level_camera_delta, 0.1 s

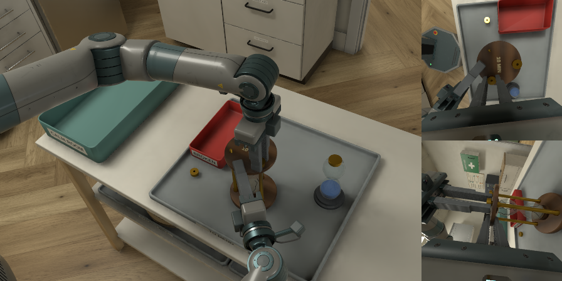R -29 832 620, -18 0 98, 0 100 0, 10. L 22 812 620, 0 100 0, 50 0 86, 23. Base. Camera 1015, -9 76 65, 99 11 0

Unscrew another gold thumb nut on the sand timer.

R500501499500500500490 L500500500500423500493 B500500500
